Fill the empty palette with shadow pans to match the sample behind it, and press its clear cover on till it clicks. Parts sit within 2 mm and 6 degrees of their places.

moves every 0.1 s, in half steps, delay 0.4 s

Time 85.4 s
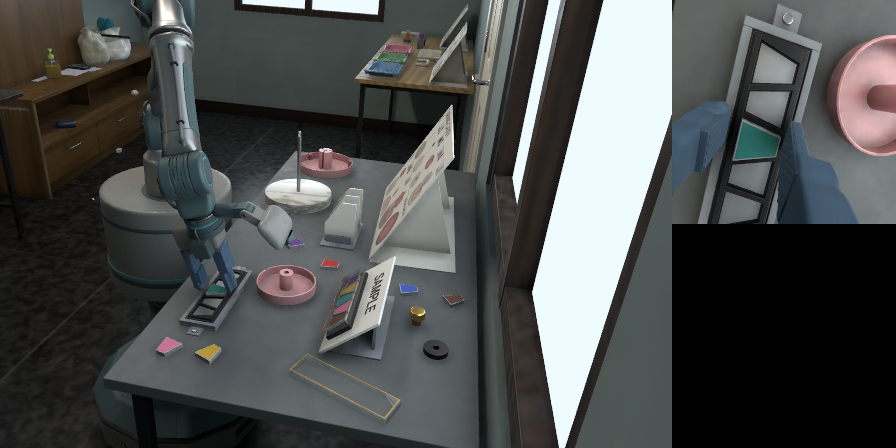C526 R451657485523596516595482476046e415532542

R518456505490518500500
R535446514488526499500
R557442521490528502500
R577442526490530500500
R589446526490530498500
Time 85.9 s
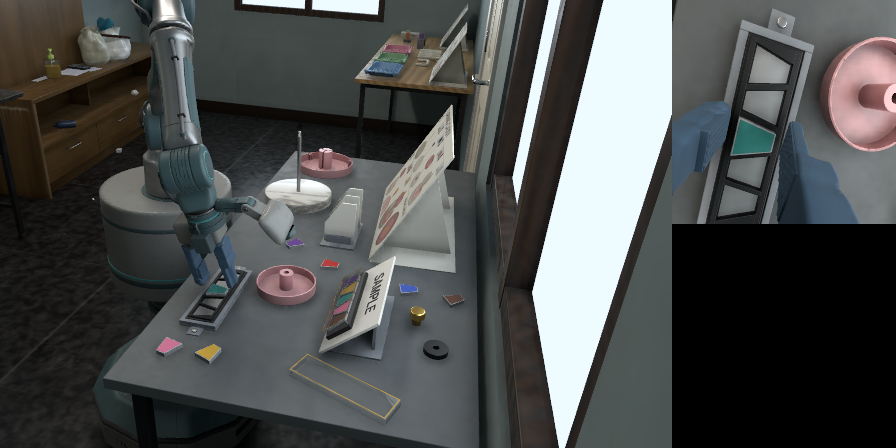C526 R453652485524596513594481472046e414528547

R597450525492530496500
R601456523496530494500
R605464521498530492500
R607470517498530492500
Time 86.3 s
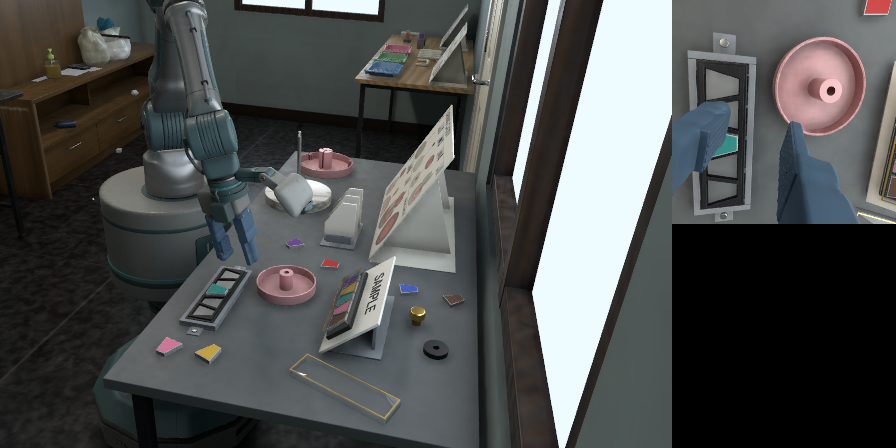C526 R466640489525597500586478454046e417522560

R609478513502530492500
R610486507504530490500
R610494501504530490500
R610500499504530490500
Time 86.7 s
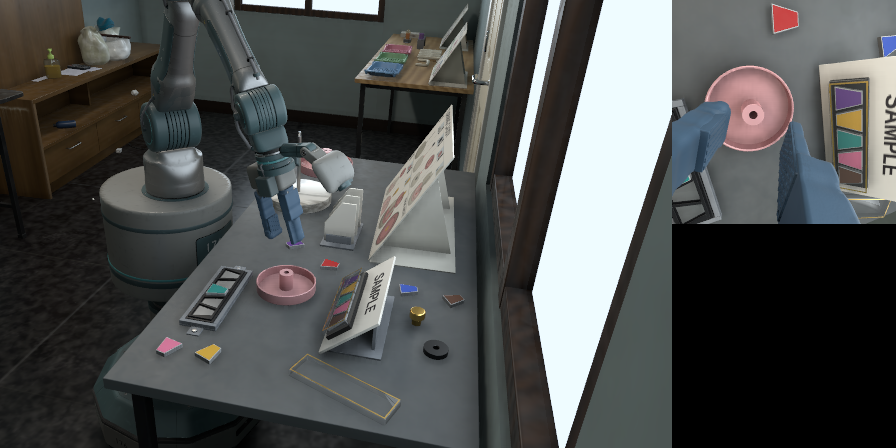C526 R486633493527596493575474439046e422521564

R610508495504530490500
R611516489504530490500
R607522483507530488500
R603530479507528488500
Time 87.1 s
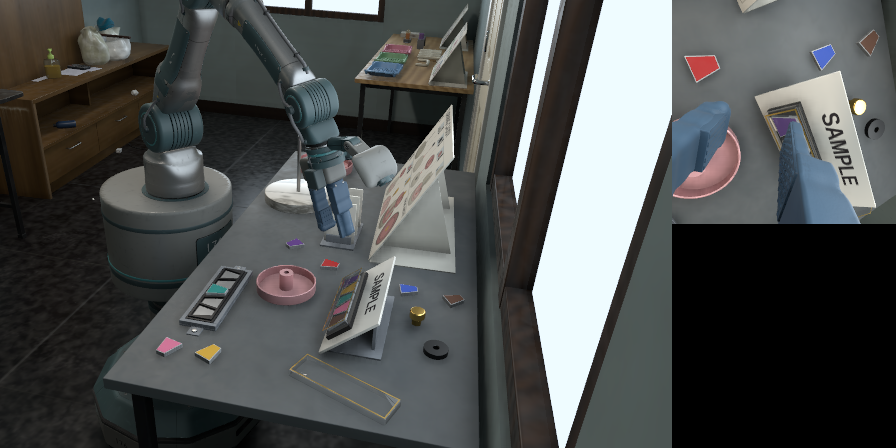C526 R513630494530595488555473421046e435527562

R599536475506528490500
R595544472506530490500
R583548474509530488500
R565546477511528488500
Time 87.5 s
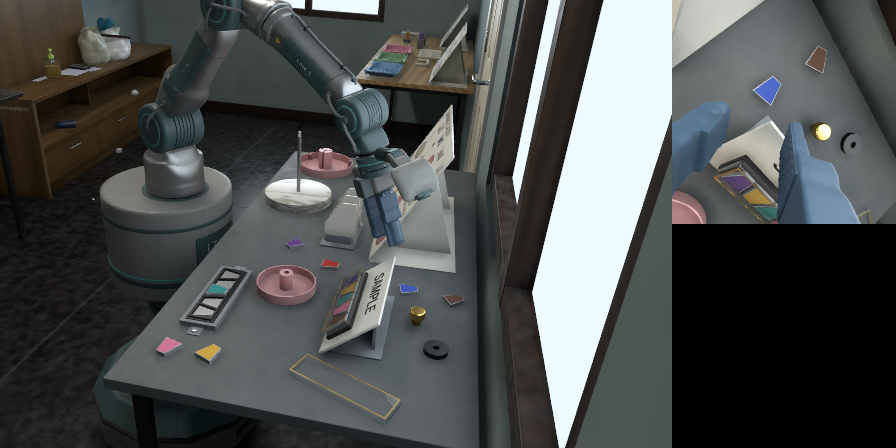C526 R534633492533593486536474411046e446535558

R545540482508524490500
R527532487508520492500
R510518492504512496500
hold
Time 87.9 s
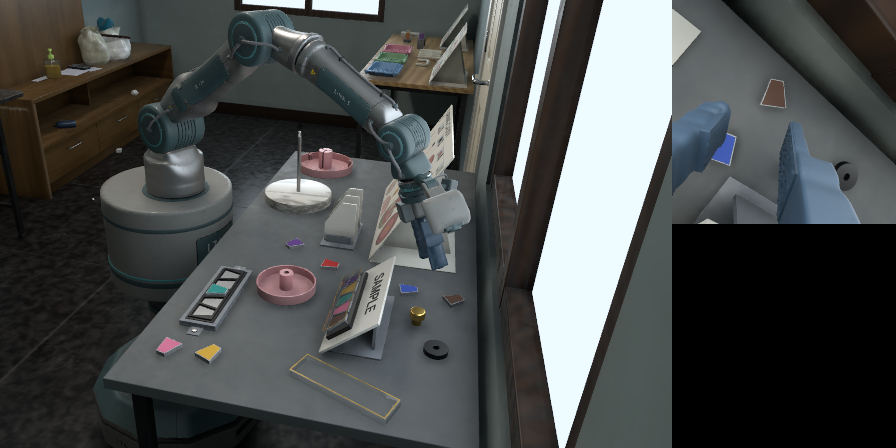C526 R556644486536592484511479403046e463555550

R498498502
hold
hold
hold
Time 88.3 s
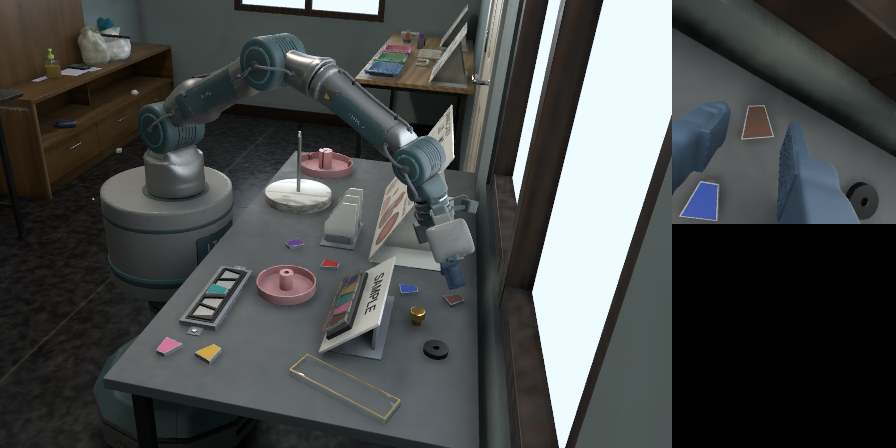C526 R562649483537591484498484401046e466560548

hold
R496498502
hold
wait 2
R502518500500498498500
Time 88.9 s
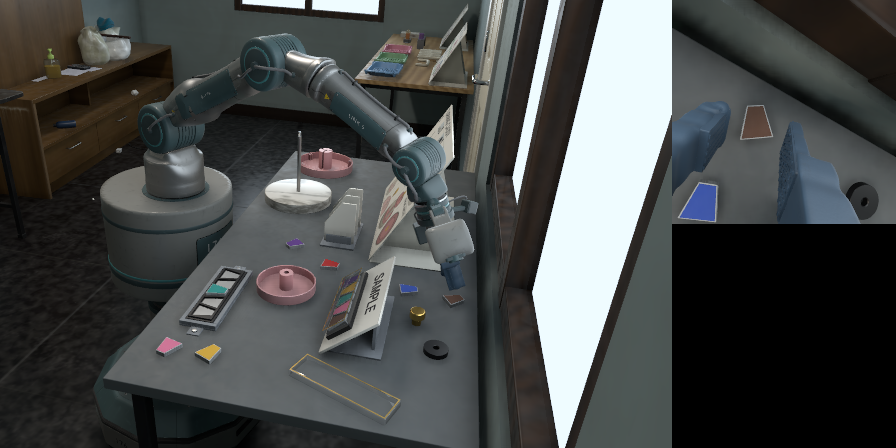C526 R562650483538591484499484401046e465560548

R506538500500496498500
R506542500
R506528500500498500500
R504518502
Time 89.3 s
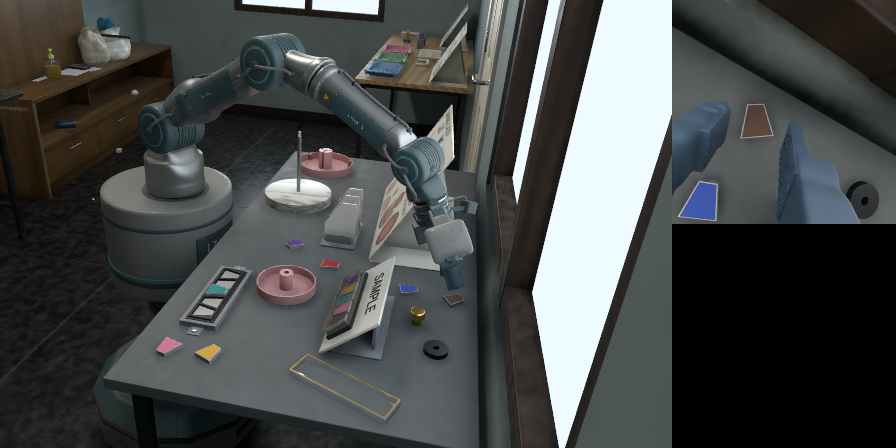C526 R562651483538591484499484401046e466560548

R502512502
R502504502
R500500502
hold
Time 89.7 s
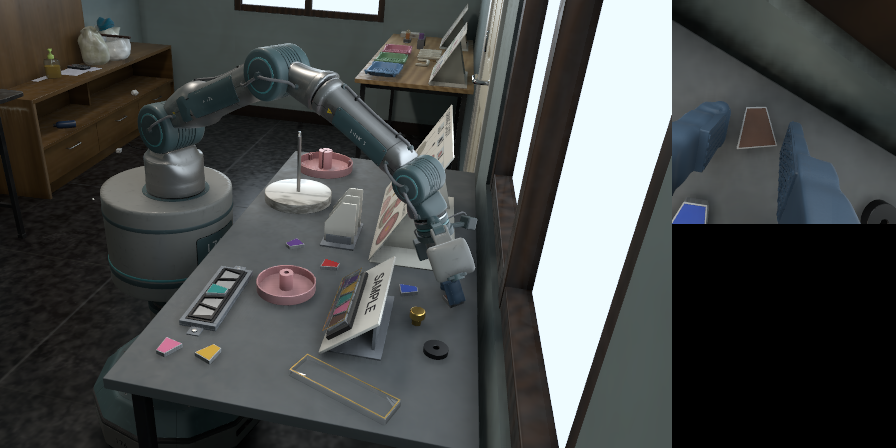C526 R563659483538591486501484401046e468565546

R498498502500500500481
hold
hold
hold
R498494502
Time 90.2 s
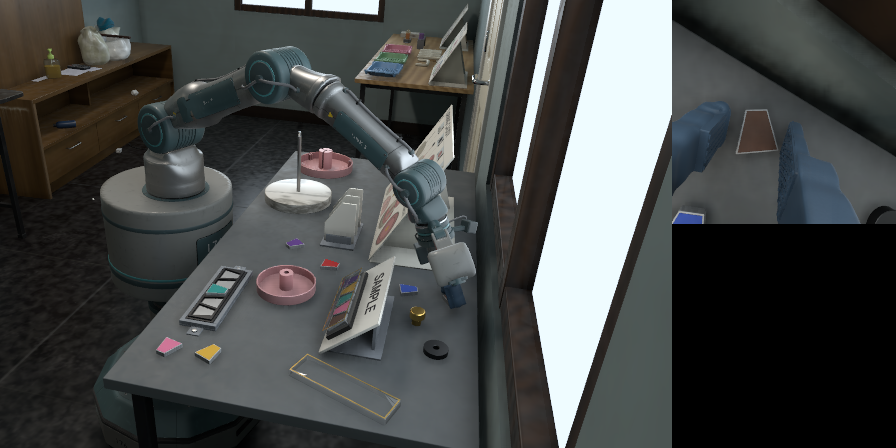C526 R564660483538591485501484401046e468566546

R498488502500500500492
R498478502
R494466504
R490458506
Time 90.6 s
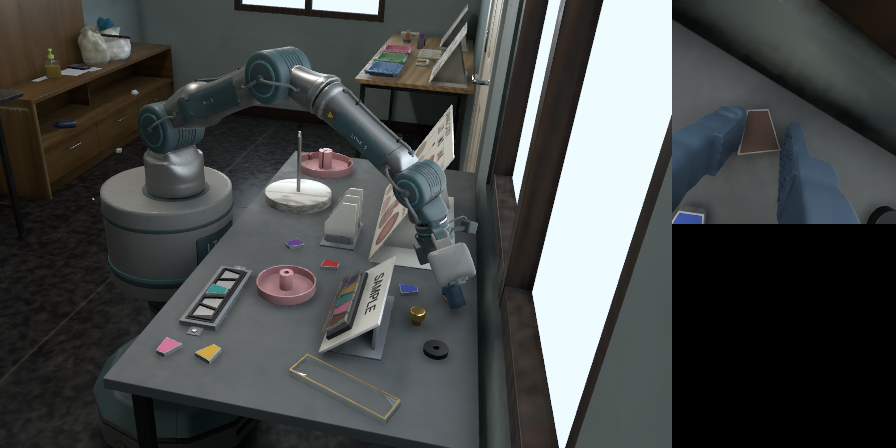C526 R564660483538591486501484401033e468566546

R492470504
hold
hold
hold
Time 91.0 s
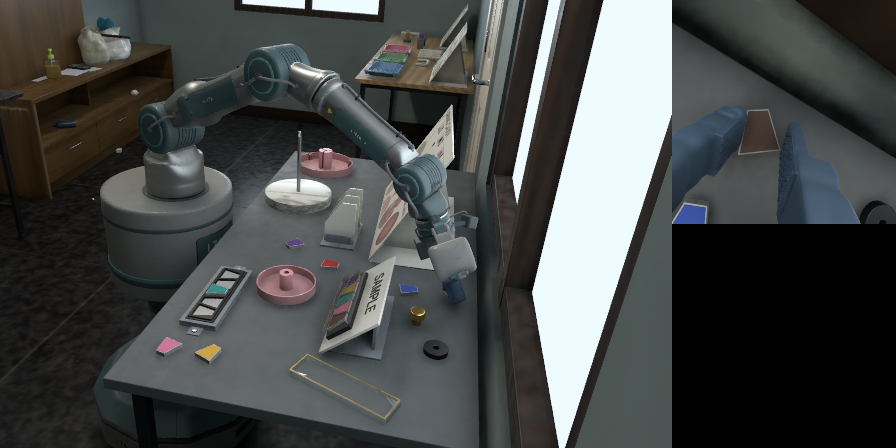C526 R563655483538591486501484401033e466562547

hold
hold
R500496504
R500494504
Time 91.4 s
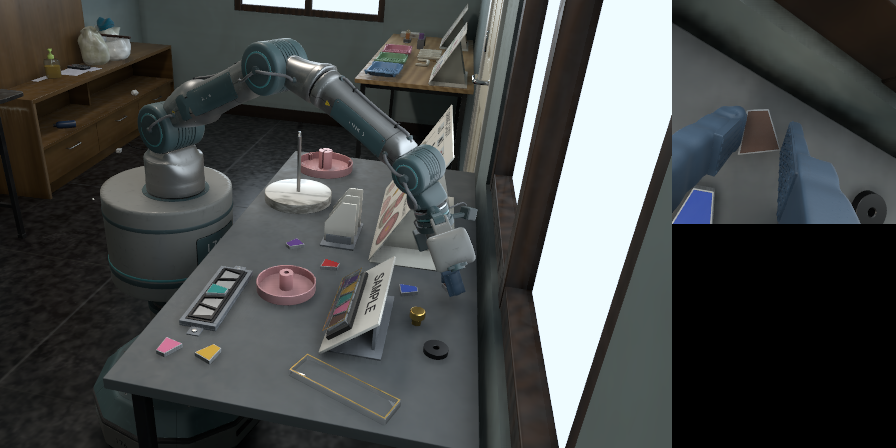C526 R562653483538591486501484401033e466562547

hold
R498496502
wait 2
R496476500492504500500
R492454498486508499500
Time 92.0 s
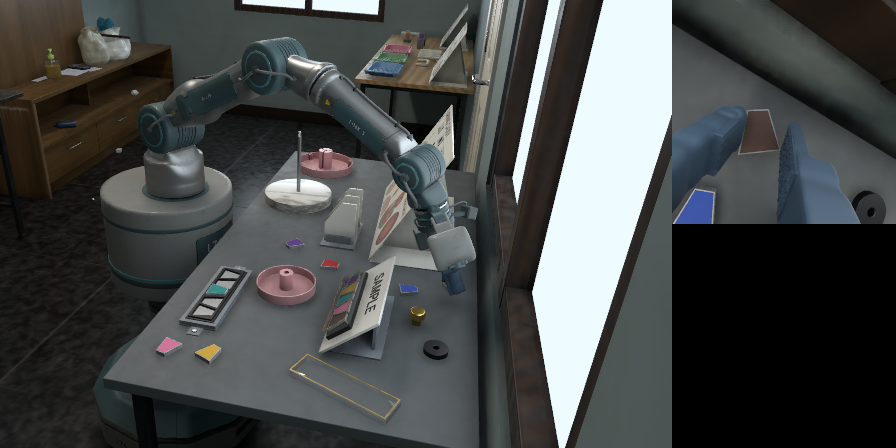C526 R562653483538591486501484401033e466562547

R478434499488512499500
R460430494490512500500
R436430489494512500500
R416440488498512502500
R402454487500512502500
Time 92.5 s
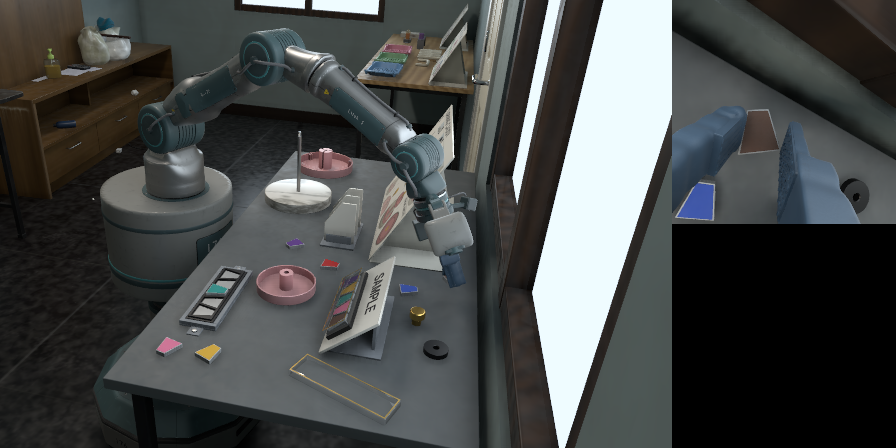C526 R560645483538590477495477403033e464555551

R398466487500510504500
R394476487502510504500
R393484487502512504500
R393490487502512504500
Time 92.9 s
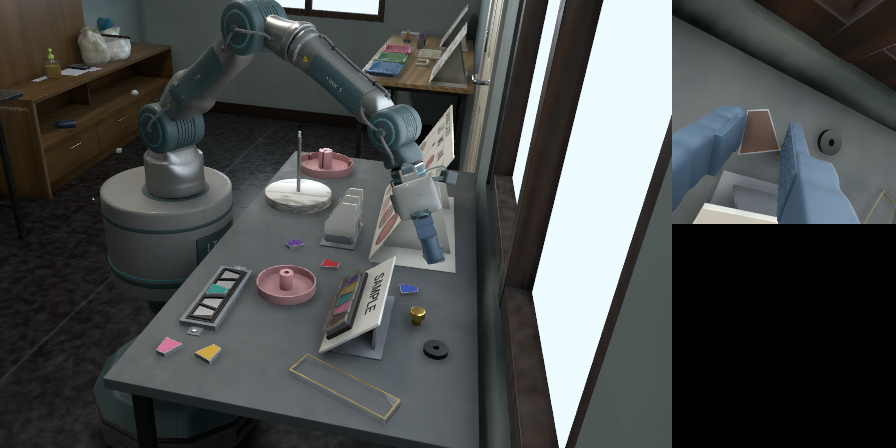C526 R544632480536589471487474404033e452541555

R393492487502512504500
R393496487500512504500
R393500487500512506500
R393502487502512506500
